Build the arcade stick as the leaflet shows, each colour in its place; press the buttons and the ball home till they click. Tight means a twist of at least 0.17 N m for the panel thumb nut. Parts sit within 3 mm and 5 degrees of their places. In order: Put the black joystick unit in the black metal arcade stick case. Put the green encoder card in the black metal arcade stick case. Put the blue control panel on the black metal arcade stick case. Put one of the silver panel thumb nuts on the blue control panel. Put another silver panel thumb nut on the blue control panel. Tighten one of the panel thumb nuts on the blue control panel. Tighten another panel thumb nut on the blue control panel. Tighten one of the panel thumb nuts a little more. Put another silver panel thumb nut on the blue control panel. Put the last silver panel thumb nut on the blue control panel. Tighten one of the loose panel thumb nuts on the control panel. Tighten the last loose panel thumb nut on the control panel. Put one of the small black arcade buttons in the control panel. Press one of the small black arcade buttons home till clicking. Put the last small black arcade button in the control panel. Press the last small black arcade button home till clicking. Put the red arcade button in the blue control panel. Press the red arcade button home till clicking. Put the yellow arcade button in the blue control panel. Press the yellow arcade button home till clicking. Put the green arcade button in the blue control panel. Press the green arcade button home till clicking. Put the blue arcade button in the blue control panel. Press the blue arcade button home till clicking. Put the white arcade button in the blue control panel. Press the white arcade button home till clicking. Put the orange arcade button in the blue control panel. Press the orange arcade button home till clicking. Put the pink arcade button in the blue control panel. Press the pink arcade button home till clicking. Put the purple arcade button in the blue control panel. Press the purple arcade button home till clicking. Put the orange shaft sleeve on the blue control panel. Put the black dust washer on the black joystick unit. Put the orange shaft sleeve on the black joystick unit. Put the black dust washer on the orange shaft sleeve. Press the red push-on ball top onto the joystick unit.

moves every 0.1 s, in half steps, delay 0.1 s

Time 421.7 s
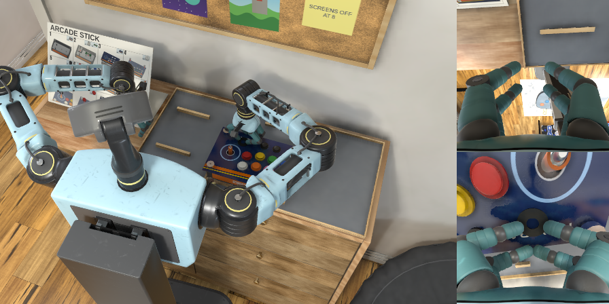C554 R510790475500600500413501549020t519483608i519519609m481507609r481493609e553721413 L422766469500600500592500461031t518524631i519476631m481476632r481524631e348704451

hold
hold
Rt500501500m500497498r500503498
Rt500501500i500498499
hold
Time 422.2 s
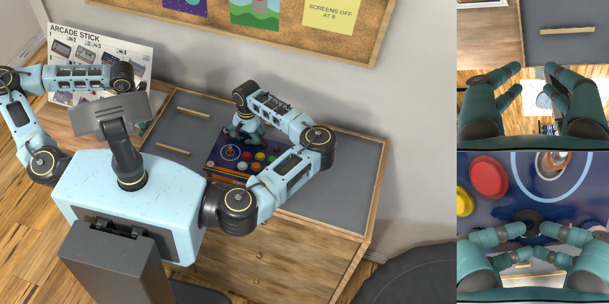C554 R510790475500600500413501549013t519485607i519515608m481506608r481494608e553721413 L423766469500600500592500461031t518524631i519476631m481476632r481524631e348704451

Rt500501500m500496498r500504498
Ri500499500
Rm500497498r500503498
Rt500497501i500503501m500503500r500497500
Rt500492502i500508502m500513501r500487501
Rt500489502i500512502m500518501r500482501
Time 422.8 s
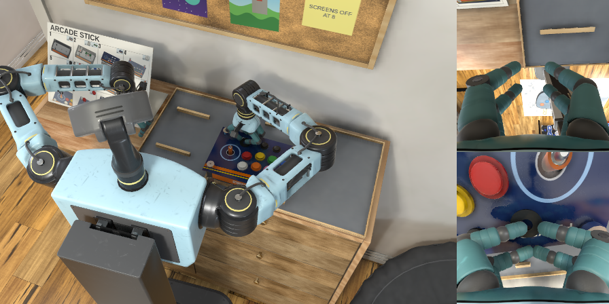C554 R510790475500600500413500549011t519486607i519514607m481507608r481493608e553721413 L423766469500600500592500461031t518524631i519476631m481476632r481524631e348704451

Rt500490502i500510502m500516501r500484501
Rm500511501
Rm500507501
Rm500505500
R501498498
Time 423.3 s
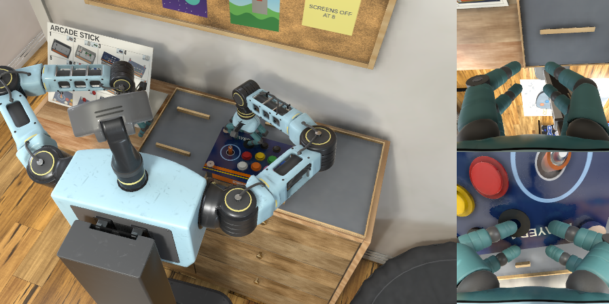C554 R510790475500600500413500549034t519475610i519525609m481525609r481475609e553721413 L422766469500600500592500461031t518524631i519476631m481476632r481524631e348704451

R501490498
R501478498
R501458496m500501500
R499446496t500500499
R499446498m500500501
R499456498
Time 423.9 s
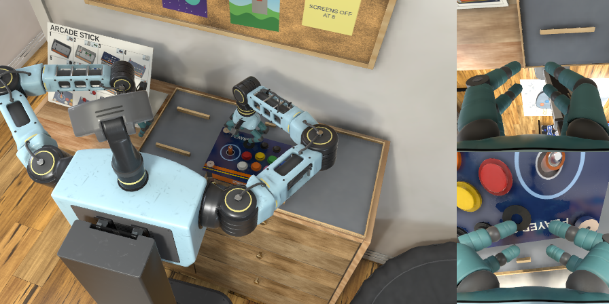C554 R510785475500600500413500549035t519474610i519525610m481525609r481475609e554720412 L423766469500600500592500461031t518524631i519476631m481476632r481524631e348704451

R499472498
Rt500499501
Rm500500499
R501496498
hold
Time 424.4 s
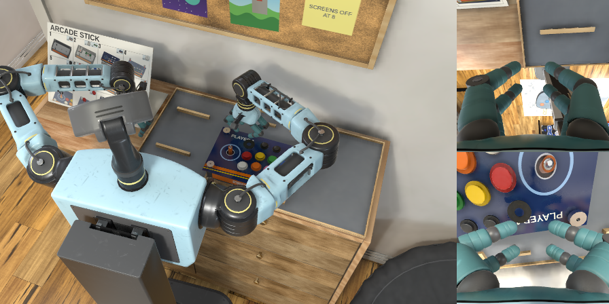C554 R510780474500600500413500549035t519474610i519525610m481525610r481475609e554718412 L423766469500600500592500461031t518524631i519476631m481476632r481524631e348704451

hold
R501488498t500499501i500501501m500501501r500499501
R503480497500502500500t500500499i500500501m500500501r500500501
R514480489502514501500t500501499i500499500r500500501
R527490481502526501500i500500499r500500499
R531504478502530501500r500500499
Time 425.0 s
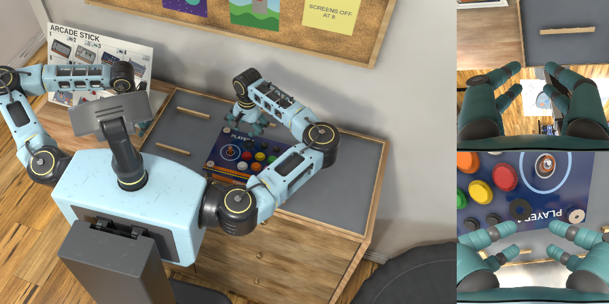C554 R511778474500600500414500551034t519475609i519525610m481525610r481474610e554717411 L423766469500600500592500461031t518524631i519476631m481476632r481524631e348704451

R530512482500526500500
R520512487500518500500m500500499
R510508493
hold
hold
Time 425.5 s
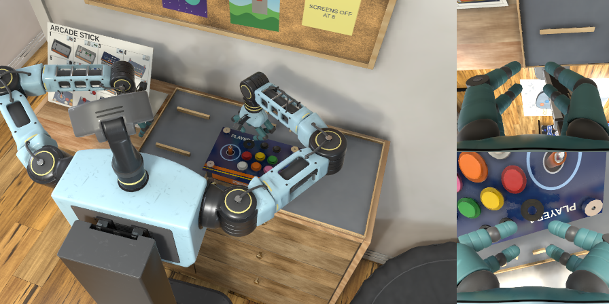C554 R515779472500600501423500563034t519475609i519525609m481525610r481475609e558718407 L423766469500600500592500461031t518524631i519476631m481476632r481524631e348704451

hold
R499512498
R499526498
R499544498e496512507
R499554498e493516508
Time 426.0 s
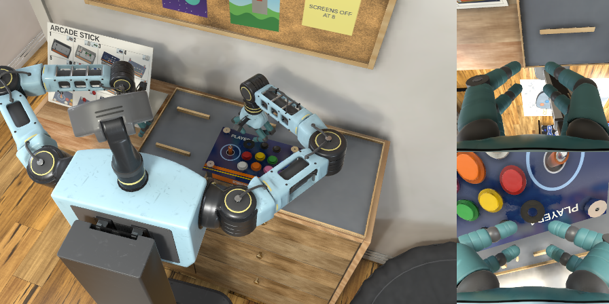C554 R515781472500600500423500564034t519475609i519525609m481525609r481475609e558718407 L423766469500600500592500461031t518524631i519476631m481476632r481524631e348704451

R501550498500500500500e496512505
R501540496e496514505 Le502496501
R501524496
hold
hold
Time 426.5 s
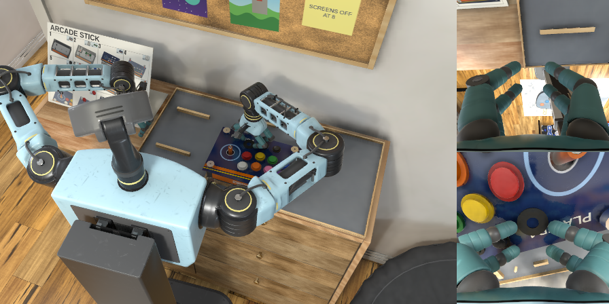C554 R515790471500600500423500564034t519475609i519525609m481525609r481475609e557721408 L423766469500600500592500461031t518524631i519476631m481476632r481524631e348704451

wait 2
Rt500505500i500495500m500495500r500505500
hold
Rt500505500i500495500m500495500
Rt500505500i500495500m500495500r500505500
Rt500505500i500495500m500495500r500505500
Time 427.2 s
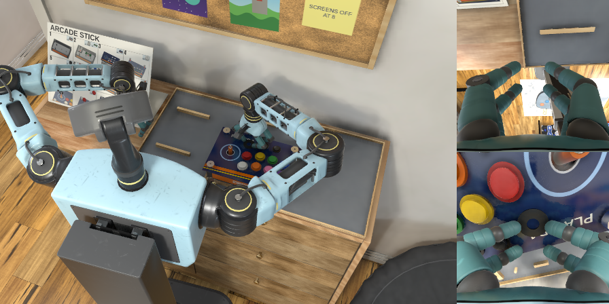C554 R515790471500600500423500564025t519480609i519521609m481521609r481479609e557721408 L423766469500600500592500461031t518524631i519476631m481476632r481524631e348704451

Rt500499500i500501500m500495500r500505500
Rt500499499i500500499m500495500r500505500
R499502498m500495500r500505500
Rm500495500r500505500
Rm500495500r500505500
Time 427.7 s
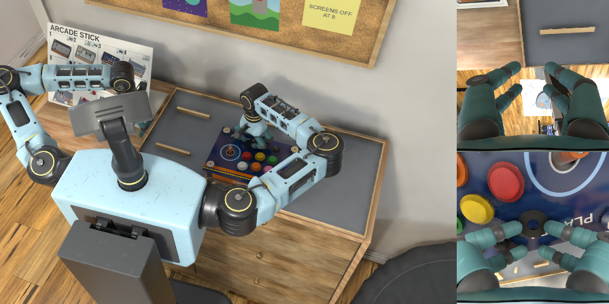C554 R516790471500600500423500564024t519480609i519520609m481514609r481486609e557721408 L423766469500600500592500461031t518524631i519476631m481476632r481524631e348704451

Rm500495500r500505500
R501500498m500495500r500505500
Rm500495500r500505500
R501502498t500501499i500498499m500499499r500501499
Rt500503499i500495498m500497497r500503497
